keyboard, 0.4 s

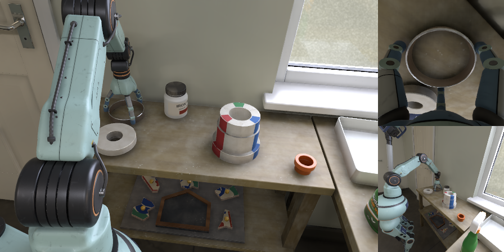R -225 670 931, 0 100 0, 100 0 -6, 141, tips 0 -81 147, 67 39 147, -67 39 147. Base. Camera 693, 2 62 78, 100 -3 0

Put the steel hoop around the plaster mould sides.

> f2 x18 thumb 0 11 3 index -13 -7 3 middle 13 -7 3
